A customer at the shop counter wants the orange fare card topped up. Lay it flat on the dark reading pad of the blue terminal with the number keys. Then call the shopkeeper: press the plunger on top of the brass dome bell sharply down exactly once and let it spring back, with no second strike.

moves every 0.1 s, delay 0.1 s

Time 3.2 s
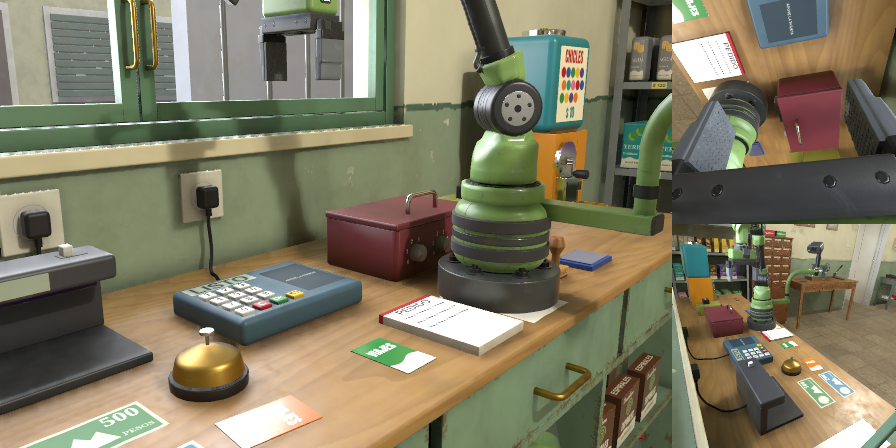C512 R486495461500600500428500569094

hold
R500504493
R500510482
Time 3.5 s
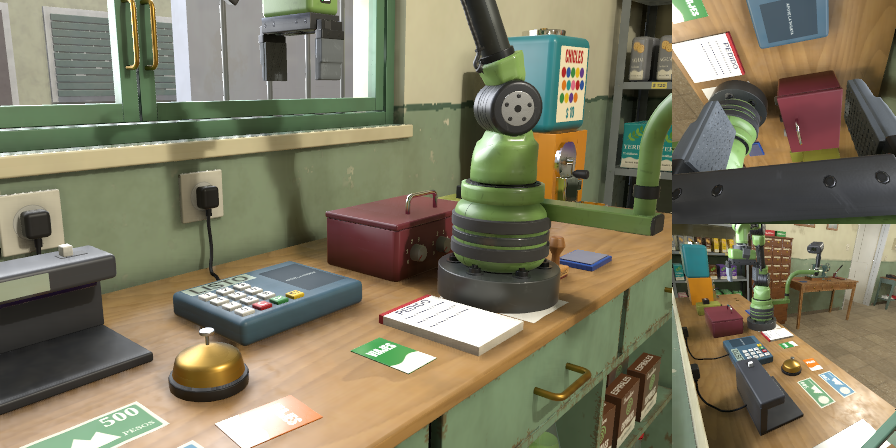C512 R486495460500600500428500569094

R501518467500501500500
R501526456500502500500
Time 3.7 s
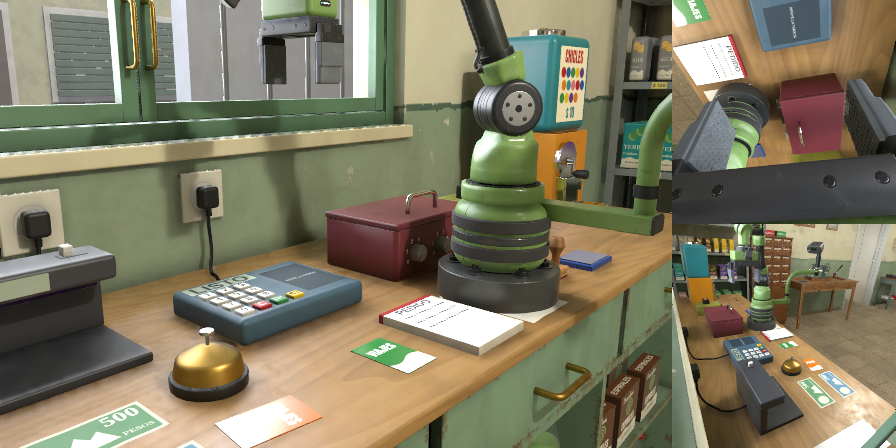C512 R486498456500600500428500569094

R502532449
R502536447500502500497
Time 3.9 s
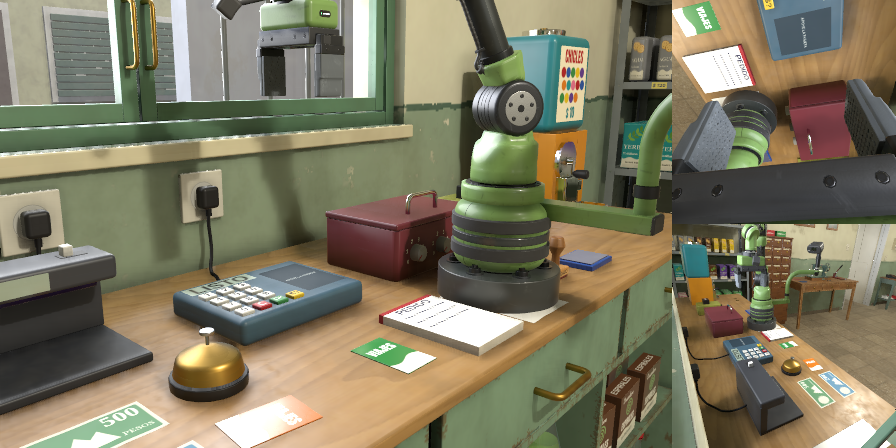C512 R487502450500600500429500570094

R502538446499502500500
R502539446499503500496
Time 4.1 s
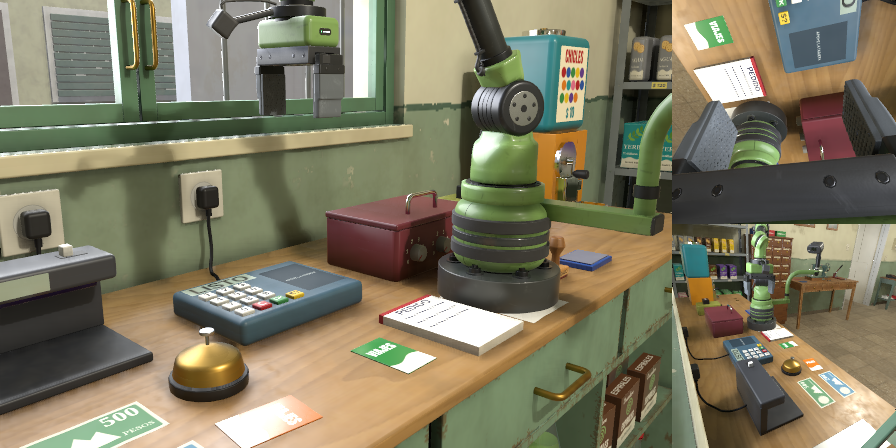C512 R487510438500600501429500571091

R501540447
R501541448499503500495
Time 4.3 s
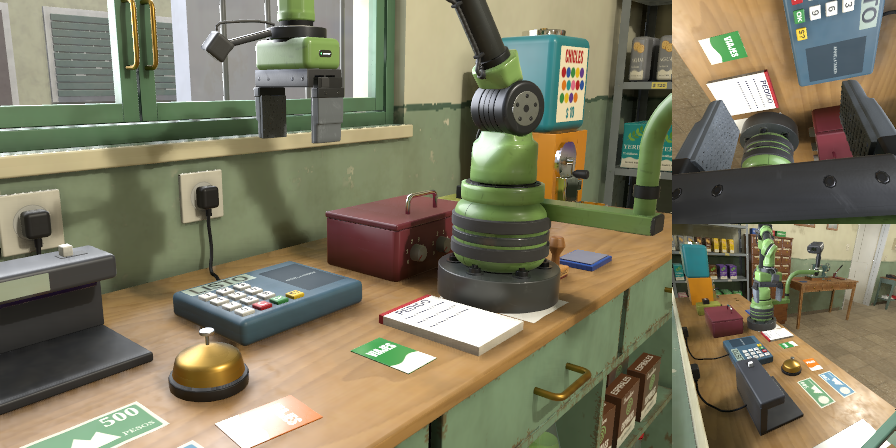C512 R487515432500600500430500572087

R501542449
R501543450499502500496
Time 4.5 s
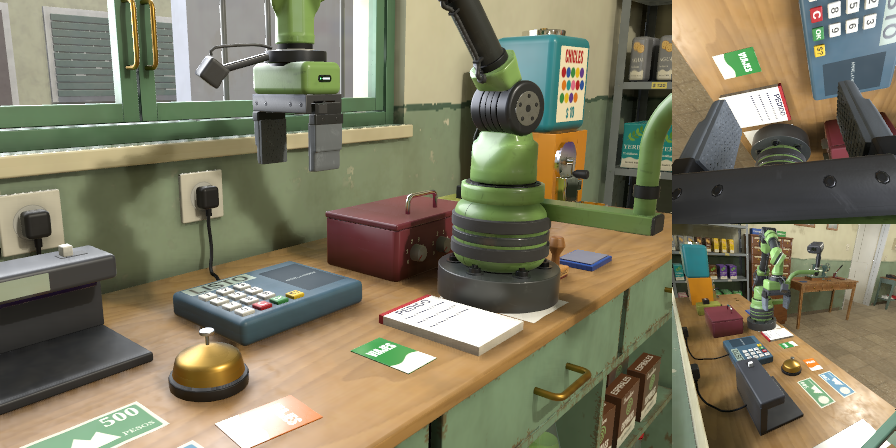C512 R487522423500600501431500573082

R501543451499502500500
R501544451499502500495
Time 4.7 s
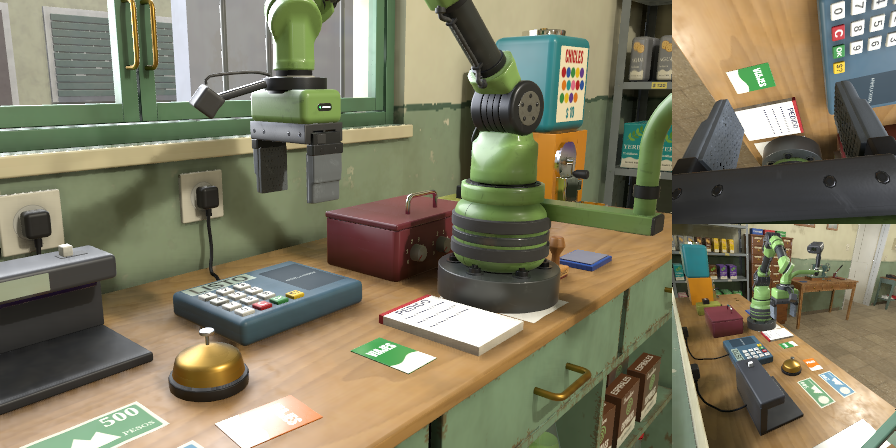C512 R487531413500600500432500574078

R501546452499503501500
R501547453
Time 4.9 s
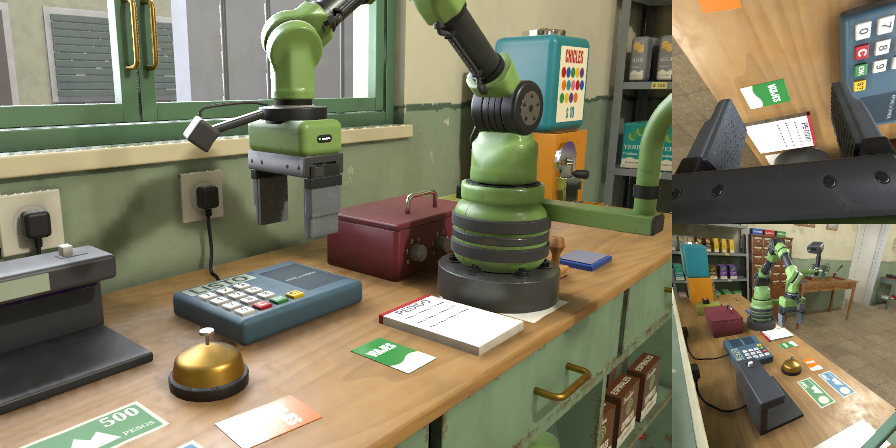C512 R488536406501600500433500574073

R501549456499502500500
R501550457499502500500
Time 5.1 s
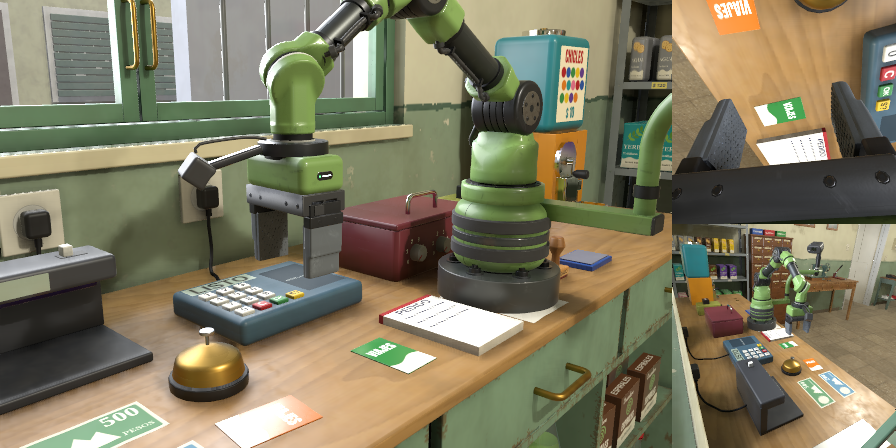C512 R488546397500600500434500575073

R501550462499502500500
R501549467500502500500
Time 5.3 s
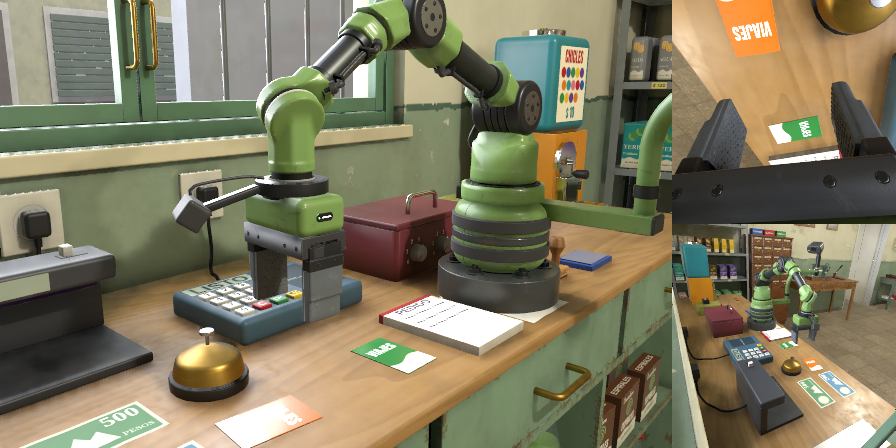C512 R488555390500600500435500576073

R500544476500502500500
R500536485499502501500
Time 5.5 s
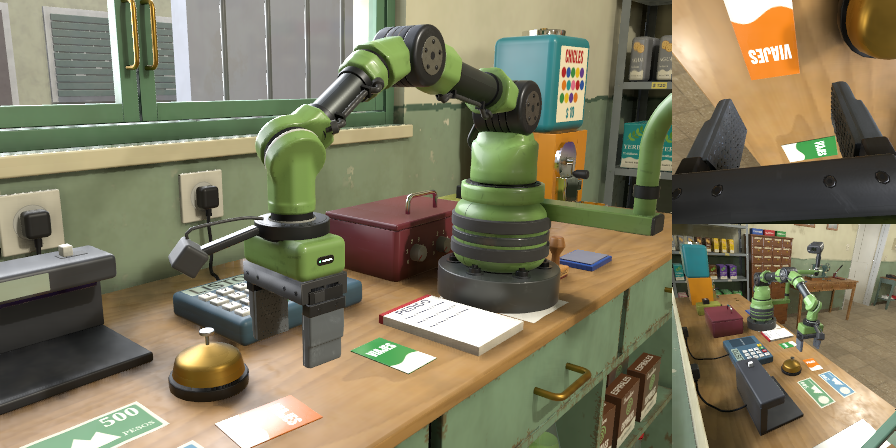C512 R488563385501600501436500577073

R500525492
hold
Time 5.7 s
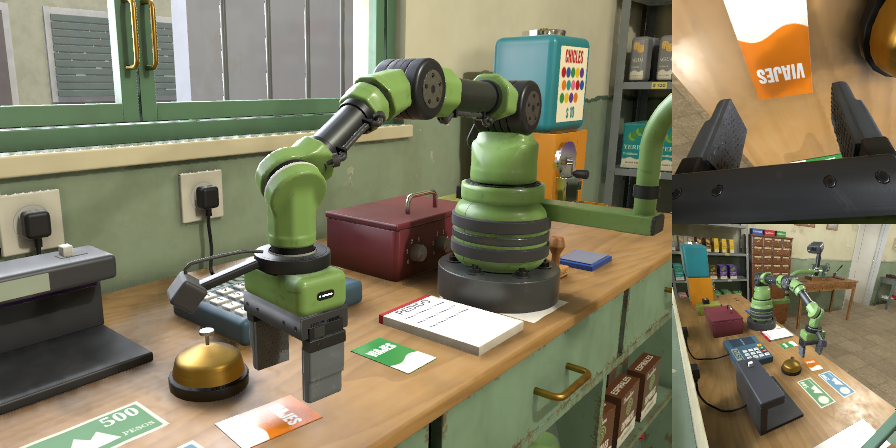C512 R489568384500600500437500578073

hold
hold
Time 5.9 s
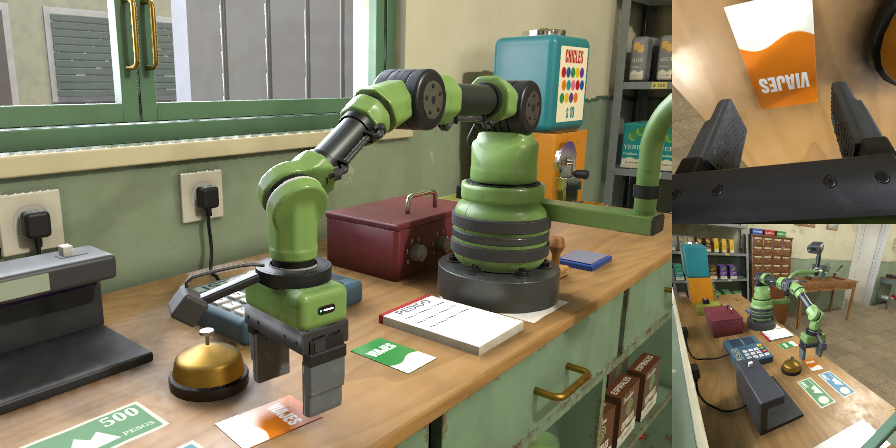C512 R489569383500600500437500578073

R499500500
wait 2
R499507500
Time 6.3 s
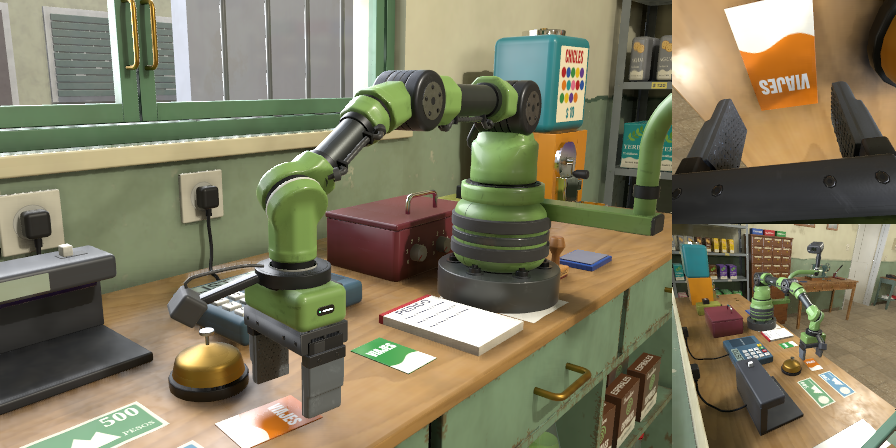C512 R488569383500600500437500578073

R498513501500501500500
R498516501
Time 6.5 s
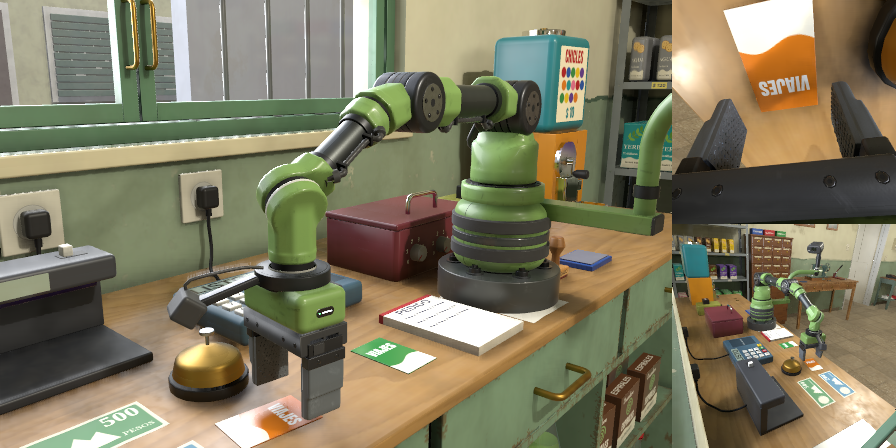C512 R488571383500600500437500578073

R499512501
R500508500
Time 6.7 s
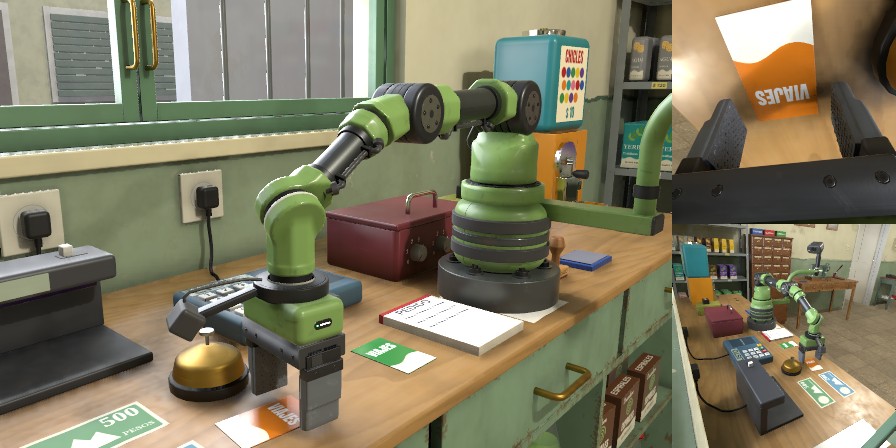C512 R488573383500600500438500578073

hold
hold
